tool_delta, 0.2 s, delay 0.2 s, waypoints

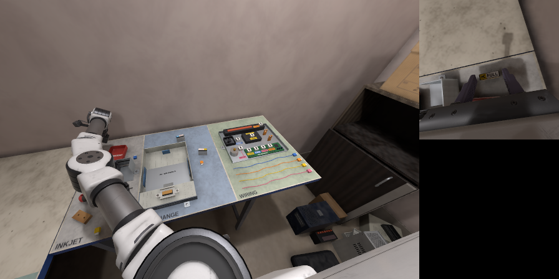R -600 546 485, -53 83 -15, -26 1 97, 57. Base. Camera 606, 0 70 72, 100 0 0

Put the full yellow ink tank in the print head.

R493500510500500500500 B500499500
